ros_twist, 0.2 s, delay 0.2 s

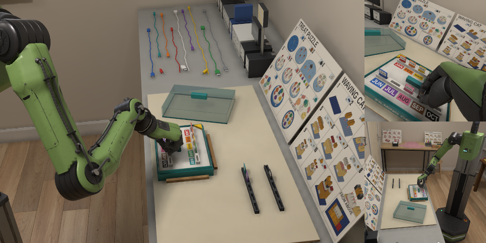R 387 -331 890, 17 13 -98, 68 -74 2, 0, tips 15 40 124, 24 54 125, 7 53 125, -10 43 56. Base. Camera -589 -1042 1789, 69 46 -55, 53 -85 -5

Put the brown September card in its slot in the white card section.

twist: {linear: {x: 0.000, y: 0.000, z: 0.000}, angular: {x: 0.00, y: 0.00, z: 0.00}}
gripper: {position: 0.005}
thumb: {thumb_x: -0.001, thumb_y: -0.021, thumb_z: 0.002}
index: {index_x: 0.001, index_y: 0.018, index_z: 0.001}
middle: {middle_x: -0.001, middle_y: 0.017, middle_z: 0.001}
ring: {ring_x: 0.000, ring_y: 0.000, ring_z: 0.000}
cmd_vel: {linear: {x: 0.000, y: 0.000}, angular: {z: 0.00}}
